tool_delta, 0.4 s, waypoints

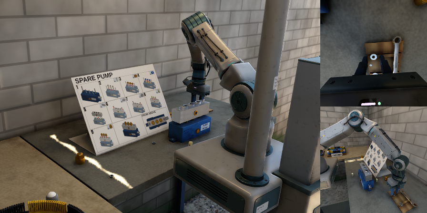R 204 548 1578, 1 100 0, -72 0 70, 33. Base. Camera 587, 1 33 94, 100 -4 0

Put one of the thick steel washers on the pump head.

R501500512 B500500500
